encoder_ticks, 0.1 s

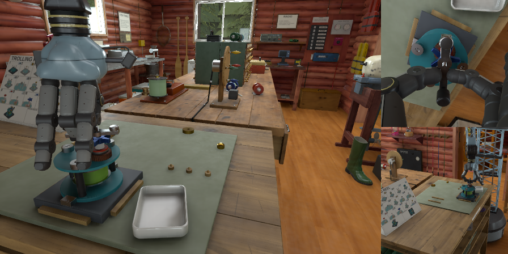R joints 11 74 22 75 -36 37 -82, 836 28 1053, 0 0 -100, -30 96 0, 6, tips 0 -16 157, 30 104 173, 0 14 160, -30 103 174. Torso joints 936. Camera 551 377 1223, 21 -91 -35, -97 -23 1
2175,2891,2296,2904,1640,2472,1112,6,0,-16,157,30,104,173,0,14,160,-30,103,174,936

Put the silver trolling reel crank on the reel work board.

2175,2884,2296,2910,1641,2472,1114,0,0,0,147,30,103,173,0,-13,142,-30,107,170,936
